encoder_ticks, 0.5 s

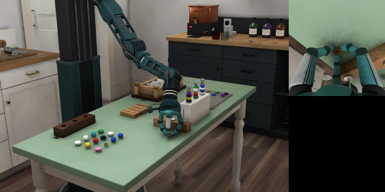R joints 14 39 39 -37 -57 -114, 585 -178 15, 0 1 -100, -43 90 1, 21, tips 0 -17 152, 17 10 152, -16 9 152. Torso joints 762. Base. Camera 1353 -1413 644, -56 77 -30, 81 58 -2
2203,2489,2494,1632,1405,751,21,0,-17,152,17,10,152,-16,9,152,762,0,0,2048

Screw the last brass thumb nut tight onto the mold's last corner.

2203,2475,2554,1648,1368,720,6,0,-9,148,6,3,147,-6,4,147,762,0,0,2048
